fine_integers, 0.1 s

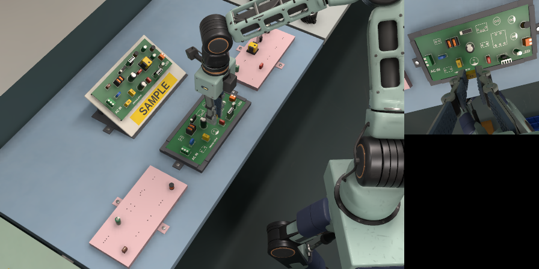R 370 -258 103, -1 -1 -100, -56 -83 1, 17. Base. Camera 432 569 1158, -2 -59 -81, -100 4 0
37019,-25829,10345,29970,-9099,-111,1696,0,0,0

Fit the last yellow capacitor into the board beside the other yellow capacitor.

39559,-21916,9645,30050,-9106,-69,929,-1,1,-2
